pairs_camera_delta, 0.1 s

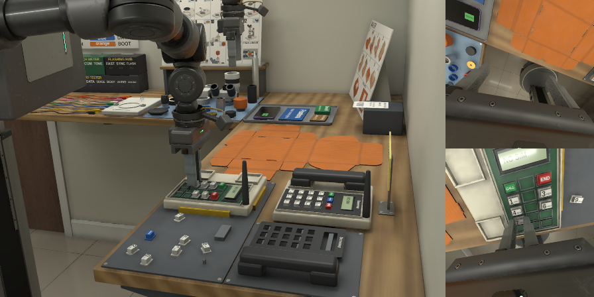R -62 64 1075, 5 95 31, -30 31 -90, 15. L 36 -258 1448, 5 95 31, -15 32 -94, 110. Base. Camera 1240, -5 -95 -31

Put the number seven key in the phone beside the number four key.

R: position x=+0 y=+0 z=+0 grip=+15 | L: position x=+0 y=+0 z=+0 | base forward=+0 left=+0 turn_left=+0.0
